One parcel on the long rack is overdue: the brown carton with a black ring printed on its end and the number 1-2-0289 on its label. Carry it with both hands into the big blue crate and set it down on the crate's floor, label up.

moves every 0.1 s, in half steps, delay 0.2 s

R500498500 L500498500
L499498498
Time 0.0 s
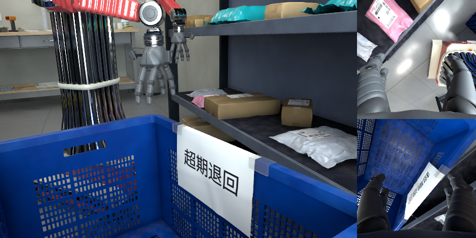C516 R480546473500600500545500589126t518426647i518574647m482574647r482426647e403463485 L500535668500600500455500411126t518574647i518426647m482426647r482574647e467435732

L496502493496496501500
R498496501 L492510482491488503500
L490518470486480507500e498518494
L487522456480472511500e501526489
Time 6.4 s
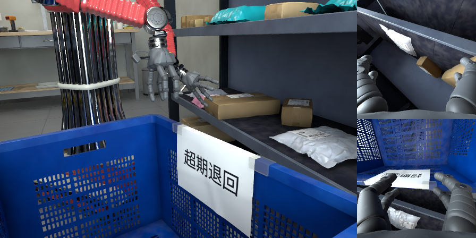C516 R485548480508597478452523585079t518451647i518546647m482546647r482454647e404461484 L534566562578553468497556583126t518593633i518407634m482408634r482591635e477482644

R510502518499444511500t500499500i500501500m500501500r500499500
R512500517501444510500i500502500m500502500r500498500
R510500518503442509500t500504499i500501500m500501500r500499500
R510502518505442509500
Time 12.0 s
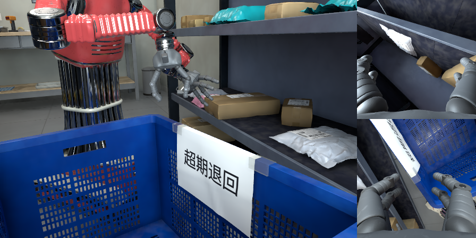C516 R492549490510599493401510500070t518457646i518543646m482543646r482457646e410494462 L534565563578553468497556583126t518593633i518407634m482407634r482591635e504527662

Re509530489 Le518538496
Re511530488 Le517538494
Re511532490 L498498501e516540492
R498498501e511532490 Le516540492
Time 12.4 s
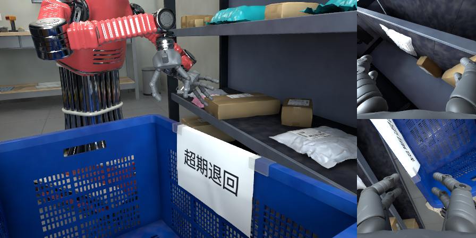C516 R492549490510599494401510500070t518457646i518543646m482543646r482457646e412501459 L534565562578553468497555583126t518593633i518407634m482407634r482591635e507536661

Re511532490 Le516540490
Re513530489 Le518540490
R500498500e516530490 Le519540487
Re516532490 Le518540485
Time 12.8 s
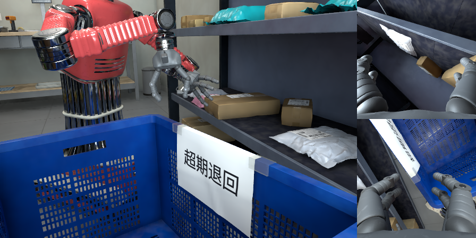C516 R492549490510599493401510500070t518457646i518543646m482543646r482457646e414507457 L534565563578553468497555583126t518593633i518407634m482407634r482591635e511544660

Re516530490 Le516538486
Re514524493 L500498500e514532487
Re513520494 Le513526487
R498500501e511520494 Le511526488
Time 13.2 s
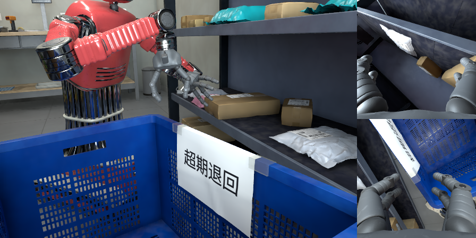C516 R492549490510599493401510500070t518457646i518543646m482543646r482457646e417514454 L534565563578553468497555583126t518593633i518407634m482407634r482591635e515553657

Re511518496 Le509524489
Re509516497 L498500501e508522491
Re509514497 Le508518491
R501500502
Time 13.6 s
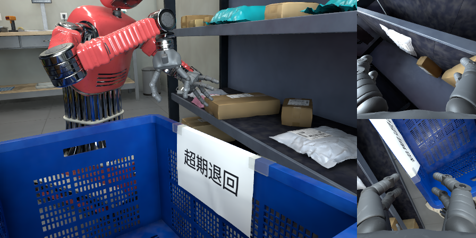C516 R492550490510599493401510500070t518457646i518543646m482543646r482457646e420518453 L534565562578553468497556583126t518593633i518407634m482407634r482591635e517558654

Re508512497 Le506514494
R498498501 L498498501
Re504510499 Le502512495
hold
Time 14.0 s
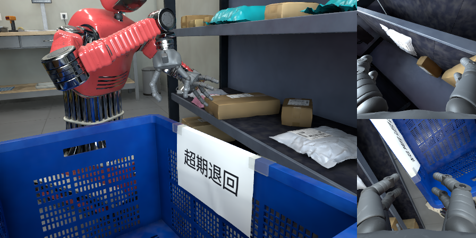C516 R492550490510599493401510500070t518457646i518543646m482543646r482457646e421520452 L534566563578553468497556583126t518593633i518407634m482407634r482591635e519561652

hold
hold
hold
hold
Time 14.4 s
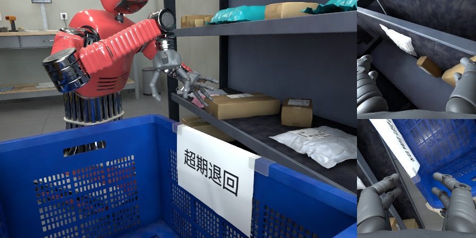C516 R492550490510599493401510500070t518457646i518543646m482543646r482457646e422521452 L534565563578553468497556583126t518593633i518407634m482407634r482591635e519563652

R499506504501496497500 L521502505497496503500
R499514509503490497500e488498496 L546506510496490506500
R496520514505486496500e483492493 L573508515494484508500
R496520518505482496500e481498494 L593508517492480509500
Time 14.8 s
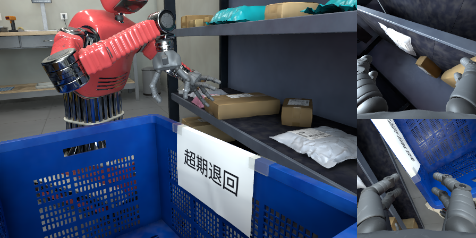C516 R492551490511599494401511498070t518457646i518543646m482543646r482457646e421522452 L538566563578554469494557582126t518593633i518407634m482407634r482591635e519562653

R496520520507480496500 L599506519494476508500
R494524519508480497500 L600508521499474509500
R494524519506482500500 L599508519501472510500
R496520520504482501500 L599506519504472511500e519482476
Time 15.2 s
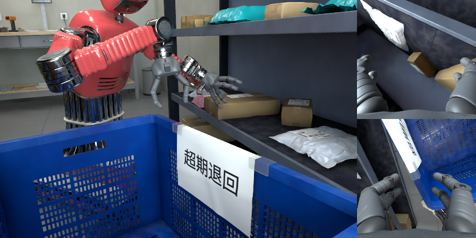C516 R491556494514599501402514485070t518457646i518543646m482543646r482457646e418521451 L558568567579558480477559578126t518593633i518407634m482407634r482591635e521560656

R496520520503480503500 L600504521508472512500e524474466
R495524523502478506500 L602504520512470515500e525472455
R495524523499478509500 L601504518512470523500
R497522522497480510500 L595504518512472528500
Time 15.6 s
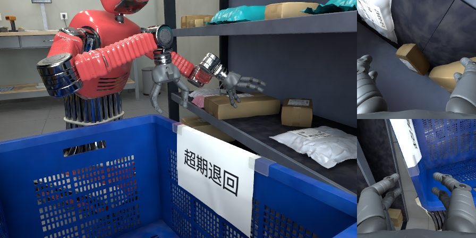C516 R490561499512599505405513471070t518457646i518543646m482543646r482457646e417524451 L580571572575566499455552573126t518593633i518407634m482407634r482591635e525556652

R498518520496482508500 L582500518509474531500
R498516518494482508500 L570500514505478532500
R497514516494484506500 L561500511503482533500
R497512516494486506500 L554500511503482533500
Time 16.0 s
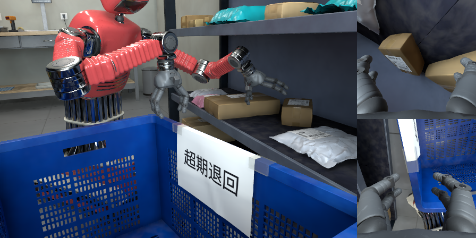C516 R490567503505600505410506457070t518457646i518543646m482543646r482457646e422527453 L599573576557580519431534564126t518593633i518407634m482407634r482591635e530548638

R496510514493488504500e518492504 L544498510500484530500
R499522509495492504500t500502500i500498500m500498500r500502500e509496501 L528498507499490522500
R499544504t500507499i500490499m500490499r500510499
R498558501t500502500i500497500m500497500r500503500
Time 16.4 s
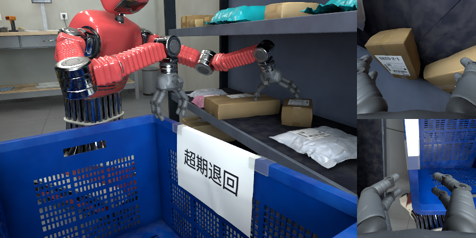C516 R489570506501600500415500448070t518457646i518543646m482543646r482457646e427527455 L610573579534591525418515555126t518593633i518407634m482407634r482591635e533535623

R498556501i500501500m500501500r500499500
R497542499
R498526501
R500512500i500501500m500501500r500499500
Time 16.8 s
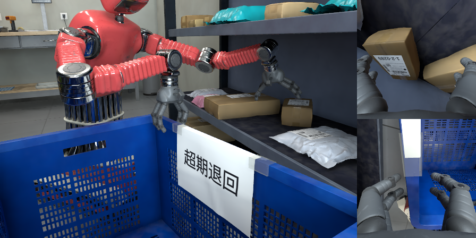C516 R489582506499600500415499447063t518460646i518539646m482539646r482461646e426531456 L610573579532591526417514555126t518593633i518407634m482407634r482591635e534532621

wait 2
R498498501
hold
L501498502496500501500
L504500501490498501500
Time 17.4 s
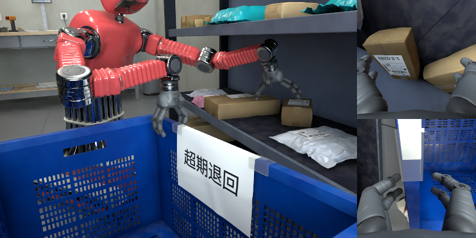C516 R489585506500600500415499447065t518460646i518541646m482541646r482459646e425533456 L610573579532591526417514555126t518593633i518407634m482407634r482591635e534532621

L508506499482496502500
L511512496473494503500
L516518497470492504500
L518520496468492505500
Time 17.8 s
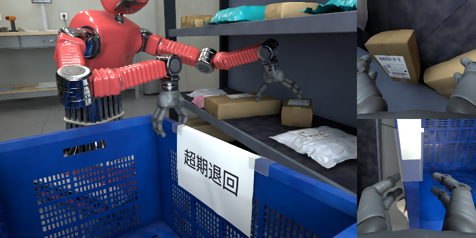C516 R489585506500600500415499447065t518460646i518541646m482541646r482459646e425533456 L611574578531593520416517552126t518593633i518407634m482407634r482591635e534533622

L518524496470494504500
L518530496473494503500
L515530495480496503500
L511528496488498502500
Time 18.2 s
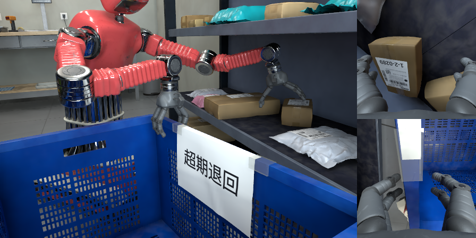C516 R489585506500600500415499447065t518460646i518541646m482541646r482459646e425533456 L615581577527596497413525542126t518593633i518407634m482407634r482591635e534536625

L507524496494498502500
L504520499
L500510500497500499500
hold
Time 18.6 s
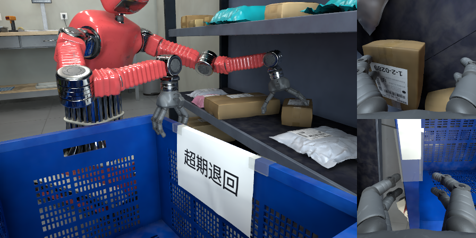C516 R489585506500600500415499447065t518460646i518541646m482541646r482459646e425533456 L618587576525596490411527538126t518593633i518407634m482407634r482591635e533536625

L499504503i500501500
hold
hold
L496504501i500502501
L492508501503502503500
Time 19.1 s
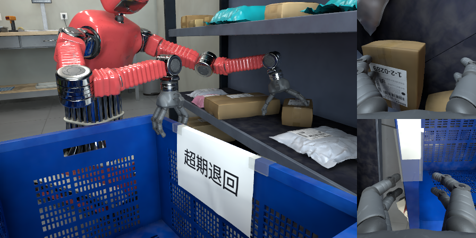C516 R489585506500600500415499447065t518460646i518541646m482541646r482459646e425533456 L618588575526596489412529537126t518593633i518406634m482407634r482591635e533538625

L487506500503506503500
L479506501501510504500m500501501
L470506500501514504500
L463504498503518503500
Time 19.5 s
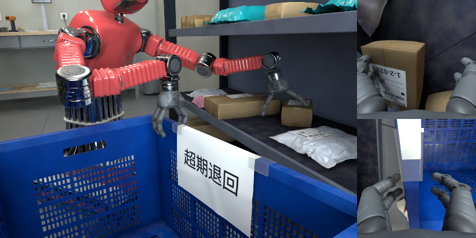C516 R489585506500600500415499447065t518460646i518541646m482541646r482459646e425533456 L617588575527596488413529539126t518593633i518406633m482406633r482591635e533539626

L461504497503522503500i500503502m500503502
L459504497502524506500
L458504495502524506500i500504502m500504502
L458504495503522503500e495514523
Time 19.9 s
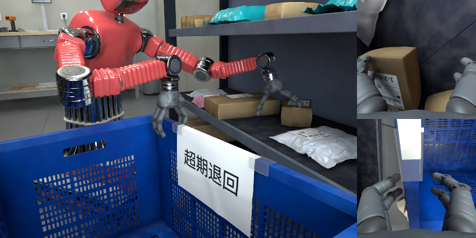C516 R489585506500600500415499447065t518460646i518541646m482541646r482459646e425533456 L611589575526596485418530548126t518593633i518405633m482405633r482591635e531545632

L458502495503522503500i500501500m500506503
L460502495503524503500i500498499
L460504495501524504500m500505503
L462504494501524504500m500505503
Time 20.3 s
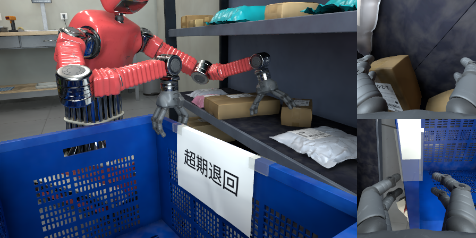C516 R489585506500600500415499447065t518460646i518541646m482541646r482459646e425533456 L602588573522596481427529562126t518593633i518409635m482406633r482591635e529549637

L466500495503520503500
L473494495503518501500m500499499
L479498495501514502500m500497498
L484498497500508500500
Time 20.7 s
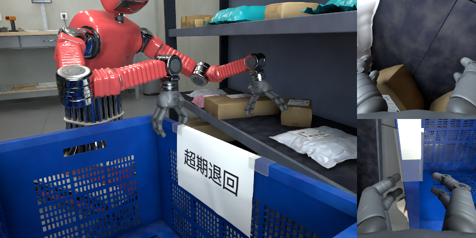C516 R489585506500600500415499447065t518460646i518541646m482541646r482459646e425533456 L596589572519596480437528572126t518593633i518407634m482410636r482591635e528552640

L491496499500504500500
hold
hold
hold
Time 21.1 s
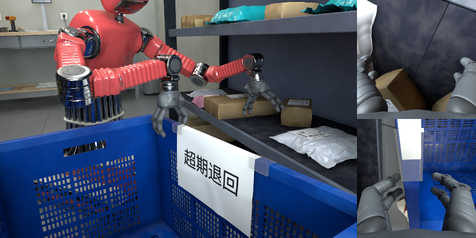C516 R489585506500600500415499447065t518460646i518541646m482541646r482459646e425533456 L592589571517596479442527577126t518593633i518407634m482408634r482591635e527553641

L510496499496500495500
L523496499494500487500
L536496500490496482500
L548494498486492477500
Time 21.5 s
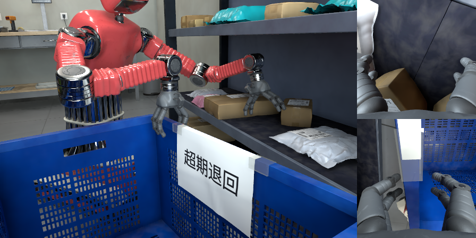C516 R489585506500600500415499447065t518460646i518541646m482541646r482459646e425533456 L593589571518596478443529577126t518593633i518407634m482407634r482591635e527553642

L554496496486488477500
L556496498487484481500
L554496496487480486500
L554496496486476490500
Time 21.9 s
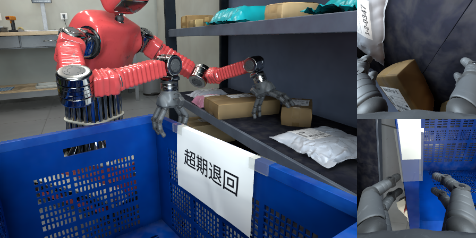C516 R489585506500600500415499447065t518460646i518541646m482541646r482459646e425533456 L603589570533590471444543570126t518593633i518407634m482407634r482591635e526554643

L549496496487474494500
L546498497490472497500
L544500498494472502500
L542500498496474506500
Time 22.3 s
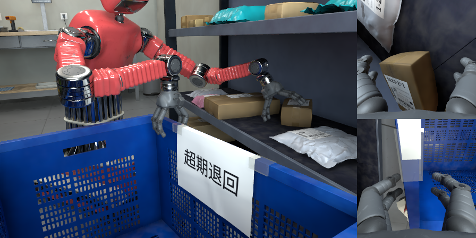C516 R489585506500600500415499447065t518460646i518541646m482541646r482459646e425533456 L617589569545584470435554553126t518593633i518407634m482407634r482591635e527553639

L535502498499476509500
L530506500502480512500
L522506501504486511500
L515504501506490511500
